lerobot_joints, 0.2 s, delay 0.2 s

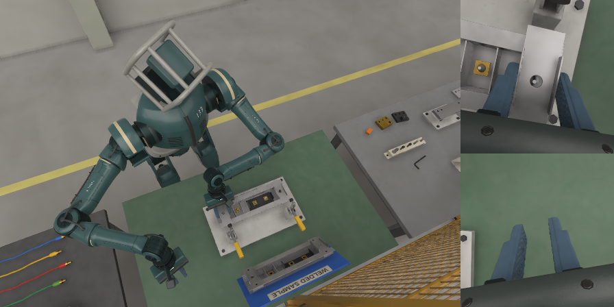R joints 83 64 -76 105 -107 79 40, 529 -324 1016, 42 0 -91, 1 -100 1, 25. L joints 70 10 -81 109 -133 96 77, 423 -51 939, 43 -10 -90, -25 -97 -2, 39. Torso joints 401. Base. Camera 655 -239 2067, -34 30 -89, 61 79 3
{"right_j1.pos": 83.3, "right_j2.pos": 64.3, "right_j3.pos": -76.3, "right_j4.pos": 104.9, "right_j5.pos": -107.2, "right_j6.pos": 79.1, "right_j7.pos": 40.1, "right_grip.pos": 23, "left_j1.pos": 70.3, "left_j2.pos": 10.3, "left_j3.pos": -81.2, "left_j4.pos": 108.8, "left_j5.pos": -133.2, "left_j6.pos": 96.5, "left_j7.pos": 76.8, "left_grip.pos": 36, "t1.pos": 401.0, "forward.pos": 0.0, "left.pos": 0.0, "turn_left.pos": 0.0}

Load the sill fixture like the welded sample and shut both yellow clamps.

{"right_j1.pos": 83.3, "right_j2.pos": 64.3, "right_j3.pos": -76.3, "right_j4.pos": 104.9, "right_j5.pos": -107.2, "right_j6.pos": 79.1, "right_j7.pos": 40.1, "right_grip.pos": 23, "left_j1.pos": 69.4, "left_j2.pos": 10.8, "left_j3.pos": -82.3, "left_j4.pos": 108.8, "left_j5.pos": -134.4, "left_j6.pos": 95.3, "left_j7.pos": 76.7, "left_grip.pos": 27, "t1.pos": 401.0, "forward.pos": -0.2, "left.pos": 0.2, "turn_left.pos": 0.0}
